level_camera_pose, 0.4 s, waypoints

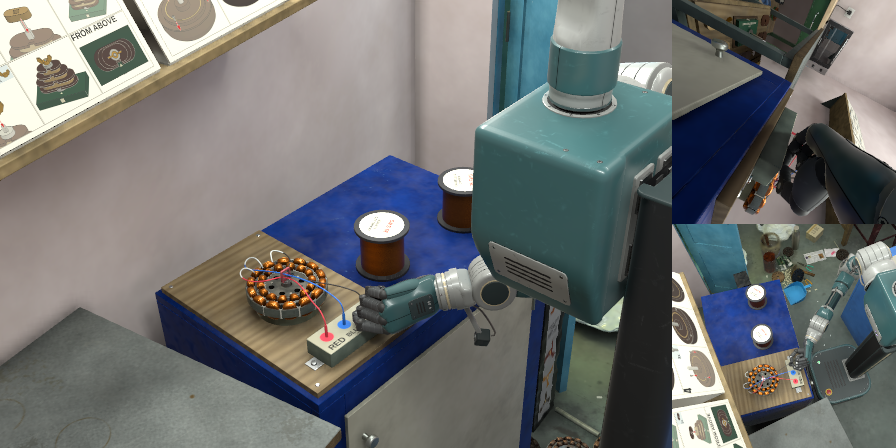R -12 928 1123, -78 23 58, -59 0 -81, 0, tips 16 40 106, 19 54 109, 6 45 63, -10 43 56, -22 42 51. Base. Camera 969, -3 56 83, 100 5 0
R497732531422523558441500419000t500500500i500500500m500500500r500500500l500500500 B500500500

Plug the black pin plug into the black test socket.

R497728531422523558441501419000t505516489i503484488l501500500
